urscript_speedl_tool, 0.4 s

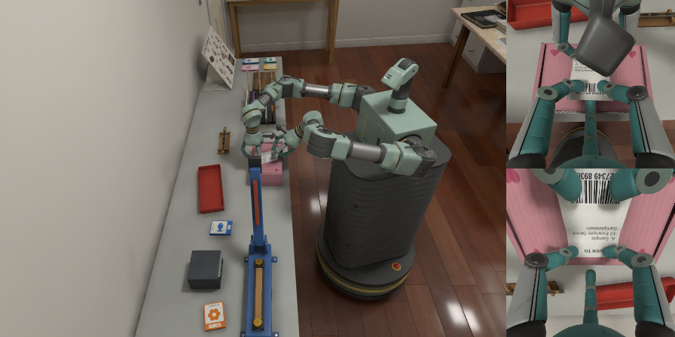R -67 1083 1209, 0 100 0, -55 0 -83, 43, tips 0 -30 147, 26 16 146, -25 15 147. L 33 1061 1200, -69 72 4, -32 -36 88, 25, tips 0 20 146, 18 -10 147, -18 -11 147. Base. Camera 1175, -5 69 72, 100 7 0

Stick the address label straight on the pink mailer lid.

speedl(in_tool([0.000, 0.000, 0.000, 0.00, 0.00, 0.00]), a=5) # right
rq_move(176) # right
set_thumb([0.000, 0.000, 0.000]) # right
set_index([0.001, -0.004, -0.002]) # right
set_middle([0.000, 0.000, 0.000]) # right
speedl(in_tool([-0.007, -0.006, -0.007, 0.00, 0.00, 0.00]), a=5) # left
rq_move(210) # left
set_thumb([0.000, 0.000, 0.000]) # left
set_index([0.000, 0.000, 0.000]) # left
set_middle([0.002, 0.002, 0.000]) # left
set_base([0.000, 0.000, 0.000])
